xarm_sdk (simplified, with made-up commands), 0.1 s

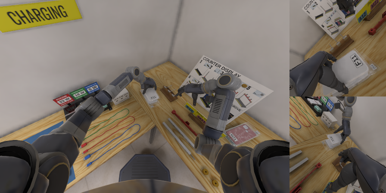R 463 -256 154, 0 1 -100, 63 78 0, 92, tips 15 -13 123, 19 106 124, 4 84 123, -13 91 123, -28 98 105. L 601 -42 71, 0 0 -100, -37 93 0, 61, tips 15 5 125, 15 -95 126, 6 -45 63, -10 -42 56, -22 -41 51. Base. Head 0 53. Camera 108 -1 655, 60 0 -80, 0 -100 0
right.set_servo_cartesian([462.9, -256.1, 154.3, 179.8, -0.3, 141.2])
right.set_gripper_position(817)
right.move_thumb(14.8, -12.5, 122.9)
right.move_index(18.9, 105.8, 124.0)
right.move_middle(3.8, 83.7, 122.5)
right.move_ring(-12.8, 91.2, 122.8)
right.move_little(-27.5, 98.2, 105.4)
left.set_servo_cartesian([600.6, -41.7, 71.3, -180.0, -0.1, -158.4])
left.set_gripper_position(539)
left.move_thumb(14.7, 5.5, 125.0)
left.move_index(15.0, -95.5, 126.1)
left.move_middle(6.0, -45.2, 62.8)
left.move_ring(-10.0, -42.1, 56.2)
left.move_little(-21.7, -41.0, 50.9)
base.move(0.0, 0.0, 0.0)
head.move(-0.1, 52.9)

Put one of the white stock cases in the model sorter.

right.set_servo_cartesian([463.1, -256.0, 154.2, 179.8, -0.3, 141.2])
right.set_gripper_position(630)
right.move_thumb(14.9, -12.1, 123.5)
right.move_index(15.4, 105.5, 124.1)
right.move_middle(5.9, 43.7, 79.5)
right.move_ring(-9.7, 39.7, 73.7)
right.move_little(-21.0, 39.5, 78.7)
left.set_gripper_position(405)
left.move_thumb(14.7, -1.9, 126.8)
left.move_index(15.1, -88.8, 127.2)
left.move_middle(6.0, -44.8, 62.6)
left.move_ring(-10.3, -42.0, 56.4)
left.move_little(-21.3, -41.0, 50.7)
base.move(-0.1, -0.1, 0.0)
head.move(0.1, 52.9)
